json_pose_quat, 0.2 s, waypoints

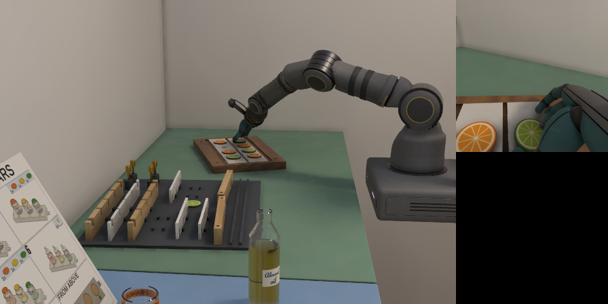R 561 -432 873, 54 -13 -83, -24 -97 0, 36, tips 14 6 93, 12 73 94, 5 37 62. Base. Camera 357 1613 1370, 11 -96 -25, -99 -11 -1
{"arm": {"position": [0.561, -0.432, 0.873], "rotation": [0.035, 0.950, -0.117, 0.288], "gripper": 0.036, "thumb": [0.014, 0.006, 0.093], "index": [0.012, 0.073, 0.094], "middle": [0.005, 0.037, 0.062]}, "base": [0.000, 0.000, 0.000]}

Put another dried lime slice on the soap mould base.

{"arm": {"position": [0.565, -0.395, 0.907], "rotation": [0.034, 0.950, -0.113, 0.289], "gripper": 0.035, "thumb": [0.013, 0.007, 0.093], "index": [0.012, 0.072, 0.094]}}
